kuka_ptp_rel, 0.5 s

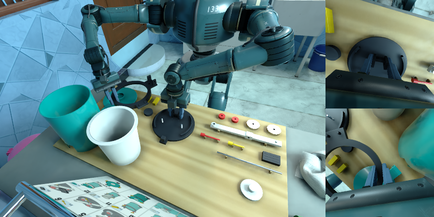R joints 102 62 -112 106 -83 64 -19, 463 -267 91, 12 21 -97, 87 -50 0, 16. L joints 96 13 -113 100 -87 68 -95, 398 5 37, 0 0 -100, 1 100 0, 38. Torso joints 358. Base. Camera 874 213 583, -62 -36 -70, -42 90 -9

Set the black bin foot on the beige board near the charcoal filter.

R: GRIP(0.2)
L: PTP_REL {A1 -0.13, A2 -0.21, A3 -0.01, A4 -0.41, A5 0.32, A6 0.25, A7 -0.26}
L: GRIP(54.9)
